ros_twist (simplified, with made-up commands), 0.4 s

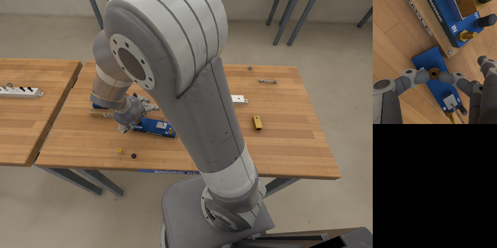R 489 216 53, 26 -14 -96, 53 -81 26, 16, tips 0 -22 158, 30 95 176, 0 17 160, -30 95 177. Base. Camera 6 137 720, 51 -15 -85, -28 -96 0

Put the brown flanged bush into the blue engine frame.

twist: {linear: {x: 0.001, y: -0.006, z: -0.004}, angular: {x: 0.29, y: 0.20, z: -0.01}}
gripper: {position: 0.001}
thumb: {thumb_x: 0.000, thumb_y: 0.000, thumb_z: 0.000}
index: {index_x: 0.000, index_y: 0.000, index_z: 0.000}
middle: {middle_x: 0.000, middle_y: 0.000, middle_z: 0.000}
ring: {ring_x: 0.000, ring_y: 0.000, ring_z: 0.000}
cmd_vel: {linear: {x: 0.000, y: 0.000}, angular: {z: 0.000}}
